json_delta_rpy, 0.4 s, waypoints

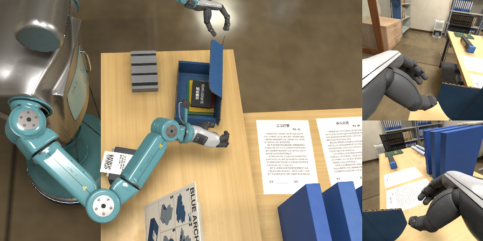R 624 -103 182, 39 62 -68, 84 -54 -1, 38, tips 15 21 124, 21 73 125, 4 73 125. L 605 299 180, 45 -58 -68, -79 -61 0, 38, tips 15 -20 125, 21 -73 126, 4 -73 126. Base. Camera 476 -663 1453, 2 41 -91, 99 10 6

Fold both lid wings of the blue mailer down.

{"right": {"position": {"x": 5.3, "y": 44.2, "z": -9.0}, "rotation": {"roll": 0.7, "pitch": -0.7, "yaw": -2.3}, "grip": 0.40, "thumb": {"thumb_x": 0.2, "thumb_y": 0.0, "thumb_z": 0.0}, "index": {"index_x": 0.0, "index_y": 0.2, "index_z": 0.0}, "middle": {"middle_x": 0.0, "middle_y": -0.2, "middle_z": 0.0}}, "left": {"position": {"x": 8.8, "y": -40.6, "z": -9.6}, "rotation": {"roll": -0.7, "pitch": -0.4, "yaw": 2.5}, "grip": 0.39, "thumb": {"thumb_x": 0.1, "thumb_y": 0.0, "thumb_z": 0.0}, "index": {"index_x": -0.6, "index_y": 0.5, "index_z": -0.1}, "middle": {"middle_x": 0.0, "middle_y": 0.1, "middle_z": 0.0}}, "base": {"forward": -0.1, "left": -0.1, "turn_left": 0.0}}
